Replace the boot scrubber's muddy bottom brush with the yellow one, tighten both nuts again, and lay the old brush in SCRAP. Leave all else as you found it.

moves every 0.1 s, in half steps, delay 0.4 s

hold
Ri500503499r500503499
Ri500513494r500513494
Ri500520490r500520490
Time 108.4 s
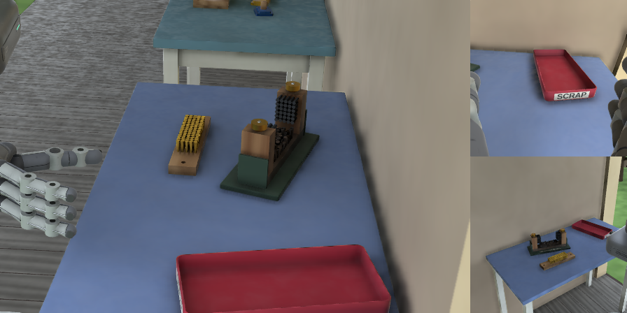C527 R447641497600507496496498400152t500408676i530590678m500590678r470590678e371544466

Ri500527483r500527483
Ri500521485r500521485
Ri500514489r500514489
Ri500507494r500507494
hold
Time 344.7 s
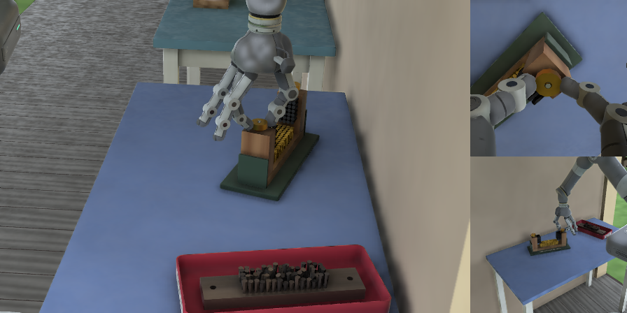C527 R519644570500600500408500460025t500474676i530594676m500523678r470603673e449505570

R500500500502388499500t500496500i500517491m500504500r500516489
R502500499500388500500t500498500i500516490r500516488
R502500499500386500500i500514490r500511491
R500500500500386500500i500512490m500501500r500505495e505506455
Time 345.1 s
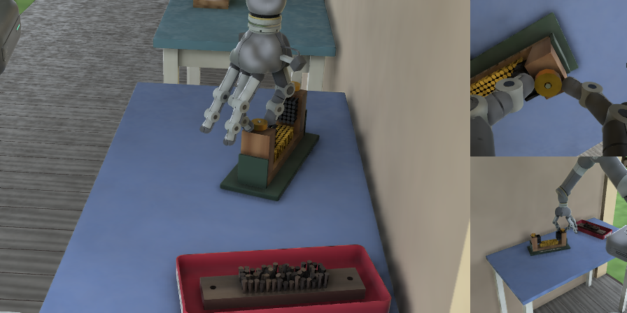C527 R519644570500600499429500430033t500470676i530595676m500526678r470603674e449505565

R500498500500388500500i500508493r500505496
R502498501500388500500i500505496r500505496
R502500501500388500500r500505496
R500500500501390502500e504512460
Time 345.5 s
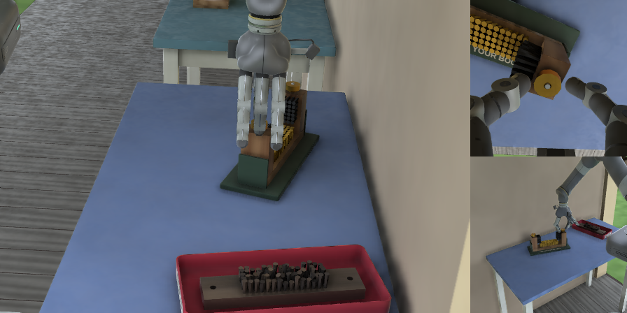C527 R519644570500600500508500400040t500467676i530616664m500530678r470619662e450506557

R500500500501392502500
R500500500500394500500r500501499
R499500502500394500500e503512464
R499500502500394500500
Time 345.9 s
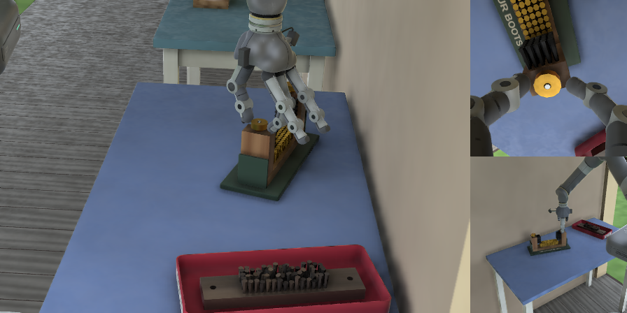C527 R520644570501600500582499442041t500467676i530625657m500531678r470624658e451507548

R500500500500396500500
R498500501500398500500e502516467
R499500502500398500500e502520460
R500500500500398500500
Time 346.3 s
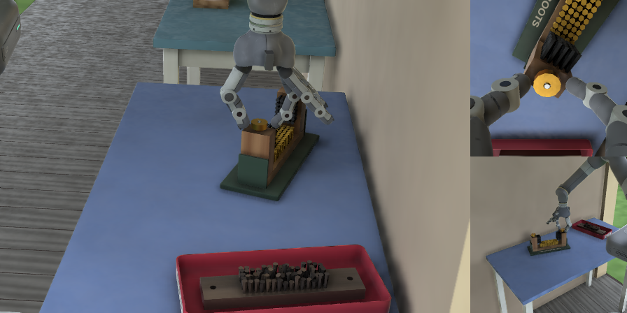C527 R519644571500600500598500522041t500467676i530625657m500531678r470623658e452510540

R500500500500398500500
R498500501498400501500
R498500501498400501500e502516475
R500500500500402500500
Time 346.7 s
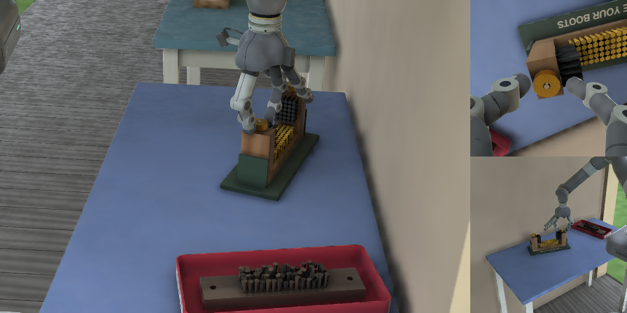C527 R519644571500600500552500585041t500467676i530625657m500531678r470623658e452513532

R499500498500402500500
R498500501500402500500
R500500500500428500500
R500500500500470500500
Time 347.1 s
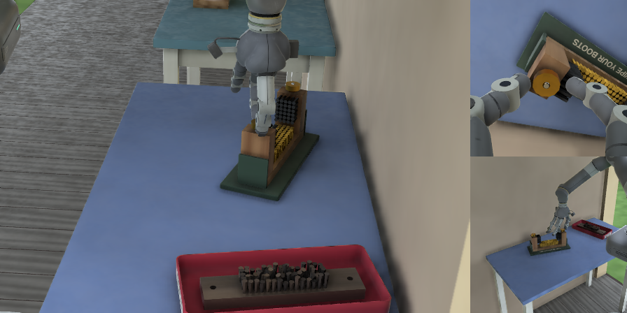C527 R519644571500600500477500597041t500467676i530625657m500531678r470623658e452517527

hold
hold
R500500500500500500500t500501500
R499500498t500509500m500491500
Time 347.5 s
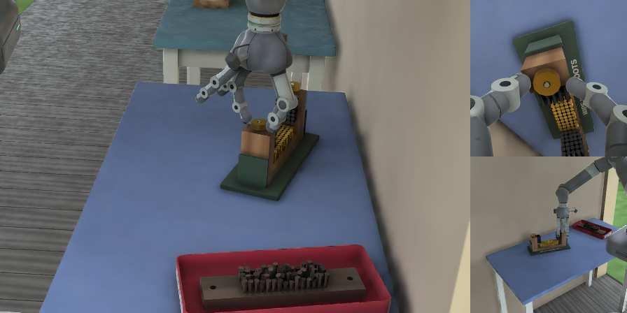C527 R519644571500600500421500561041t500467676i530625657m500531678r470623658e453519523

Rt500503499m500496499r500501499
Rt500509497i500497502m500487496r500499501
Rt500499500i500500499m500496500r500502498
Rt500500501i500501499m500501501
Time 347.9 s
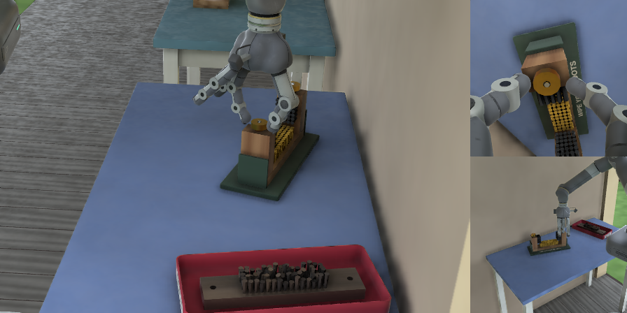C527 R519644571500600500419500559041t500467676i530625657m500531678r470623658e453519523

R500498500500502500500t500508498i500498502m500490497r500499500
R500500500500514500500t500516495i500495505m500479492r500496503
R500500500500532500500t500520493i500493506m500473489r500493505
R498500501500562500500t500518493i500492506m500474489r500494504e498474538
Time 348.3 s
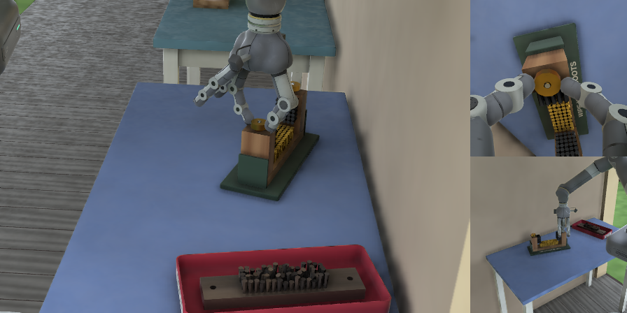C527 R519644571500600500419500559029t500472675i530622659m500524677r470622659e453519523

R501500502500588500500t500519493i500492506m500472488r500496503e496464557
R501500502500600500500i500492506r500499501
R500498500500602500500i500492505m500473489
R500498500500604500500i500492505r500501499
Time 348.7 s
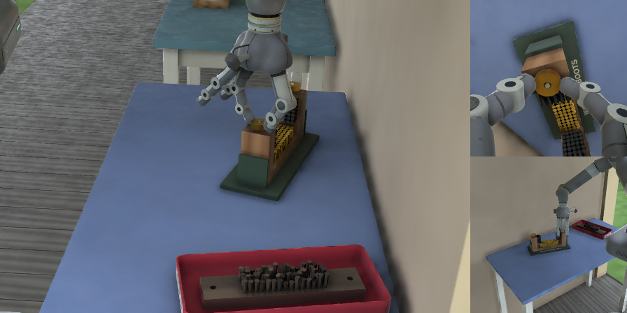C527 R519644570500600500427500568026t500473675i530620661m500522677r470614666e452519524

R500500500500606500500i500493504
R500500500500608500500i500492504
R500500500500608500500r500497502
R500500500500608500500i500494503r500495503
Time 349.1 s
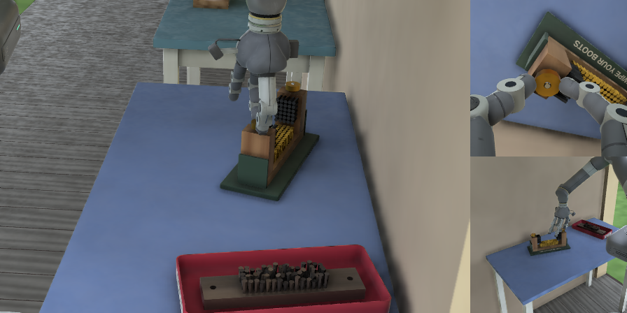C527 R519644571500600500491500600025t500473675i530610669m500522677r470608670e452513534

R500500500500606500500i500494502
R500500500500606500500e497490528
R500500500500606500500
R500500500500606500500r500498501
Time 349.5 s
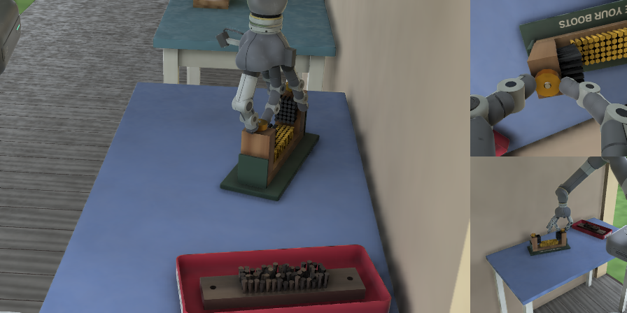C527 R519644570500600500567500574025t500473675i530600674m500522677r470608670e452510541

R500500500500608500500
R500500500499608498500
R500500500499606498500r500498501
R498500501500606500500
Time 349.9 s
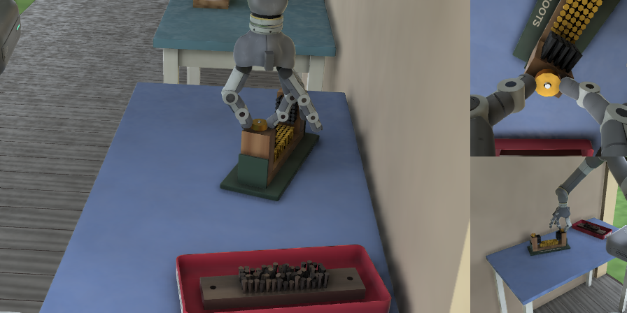C527 R520644570500600500600500501025t500473675i530594676m500522677r470604673e451508548

R500500500500604500500e497496530
R500500500500586500500
R500500500500562500500m500472488r500498501
R500500500500550500500
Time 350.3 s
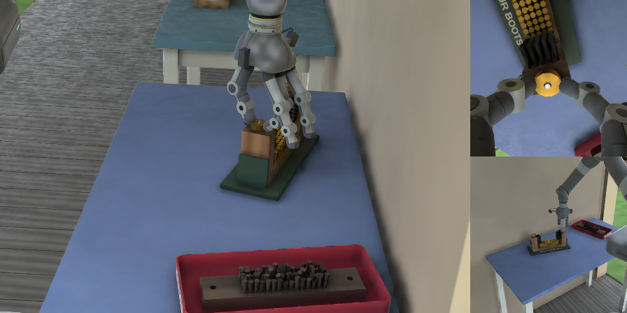C527 R519644570500600500568500427025t500474675i530594676m500522677r470602674e450506557

R500500500500548500500
R500500500500548500500
R500500500500548500500
R500500500500546500500
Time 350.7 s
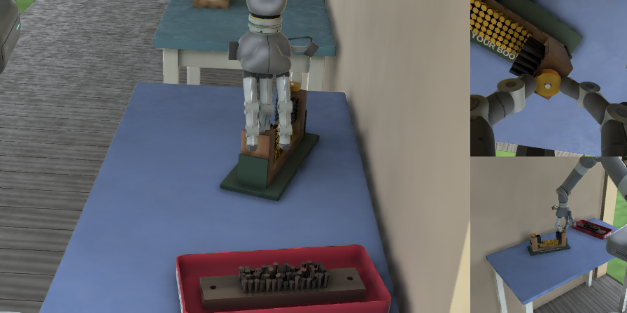C527 R519644570500600500510500400025t500474675i530594676m500522677r470600674e450505563

R500500500500546500500
R500500500500532500500
hold
R501500498500504500500
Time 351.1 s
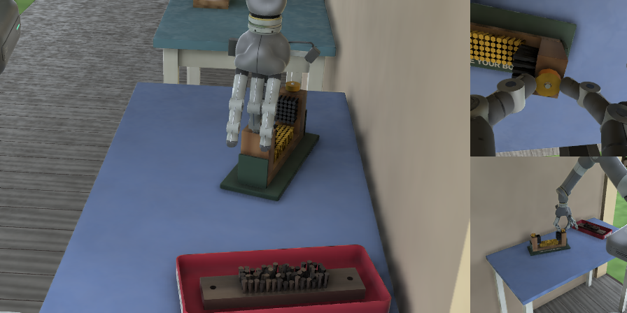C527 R519644570500600500473500404026t500473675i530594676m500522677r470599675e449505567

hold
R500500500
hold
hold
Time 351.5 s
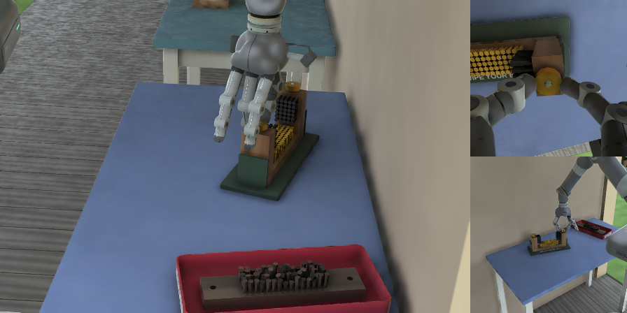C527 R519644570500600500453500412026t500474675i530594676m500522677r470599675e449505570

hold
R500500500
hold
hold
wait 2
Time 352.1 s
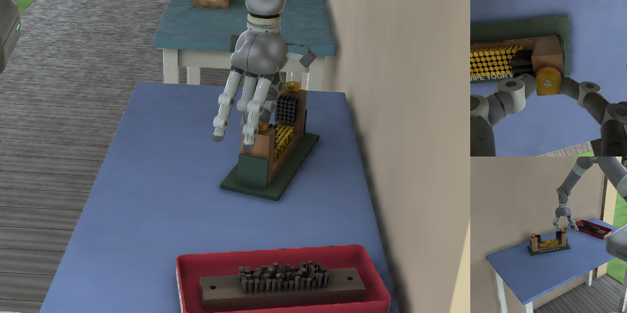C527 R519644570500600500452500412025t500474675i530594676m500522677r470599675e449505570

R501500498t500510497m500484494
R503500497t500501500m500498500
Rt500499500m500501500
R503496497t500498500m500502500
R501480498t500497500m500503500
R500458500499498498500t500493500i500507497m500508500r500506497
R494436510501494489500t500484500i500515492m500517500r500515491
R489422520505490480500t500478500i500521488m500523500r500519487
R483416531505488472500t500478500i500517490m500523500r500515489
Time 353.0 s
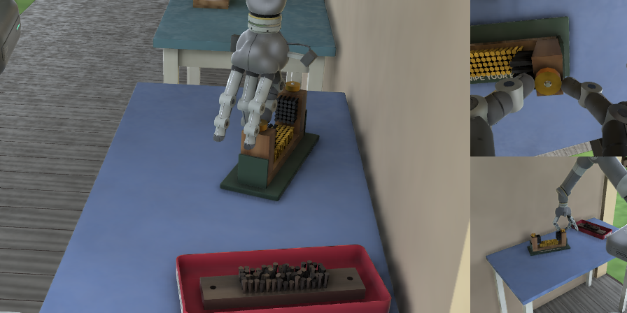C527 R519643570500600500452500412031t500471676i530594676m500525678r470599675e449505570

R481418536505486470500i500512492r500510492
R484434533504488476500t500491500i500509493r500507494
R490454523502492485500i500507494
R497478513502496493500
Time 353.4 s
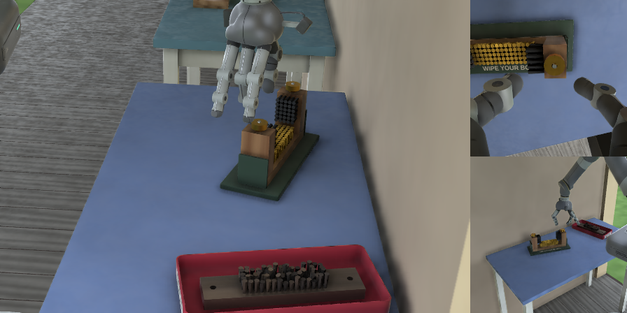C527 R518629573511599503457507410066t500454676i530612667m500544678r470615665e439496569

R499492504
Rr500501499
hold
hold
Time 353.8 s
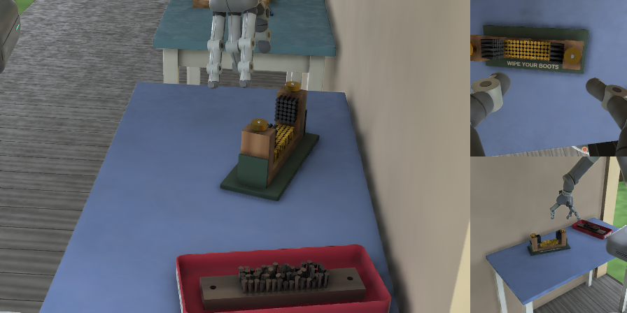C527 R515616580527596506466515407089t500443676i530623658m500555678r470623658e423486567

hold
hold
hold
hold
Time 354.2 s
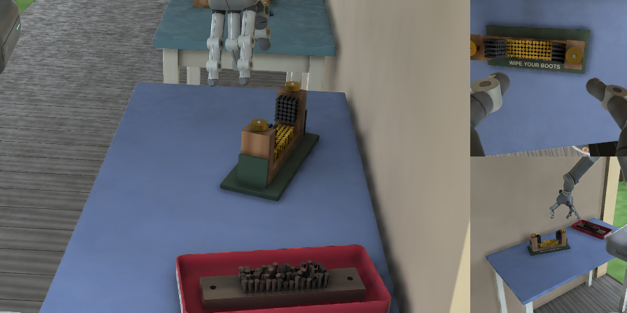C527 R515615580527596507466516407089t500443676i530624657m500555678r470624657e421485567

hold
hold
hold
hold
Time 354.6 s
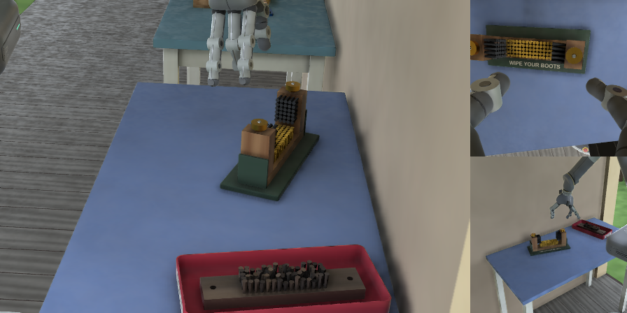C527 R515615580527596507466516407089t500443676i530624657m500555678r470625657e422485567

hold
hold
hold
hold
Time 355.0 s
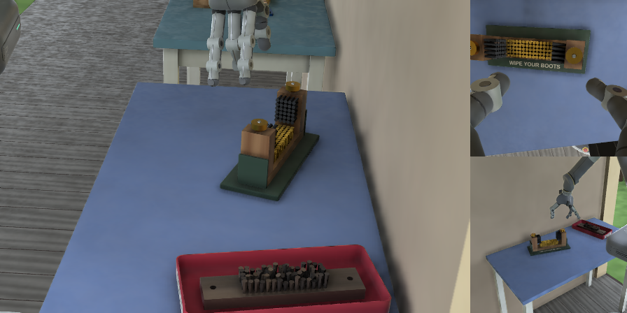C527 R515615580527596507466516407089t500443676i530624657m500555678r470625657e422485567

done
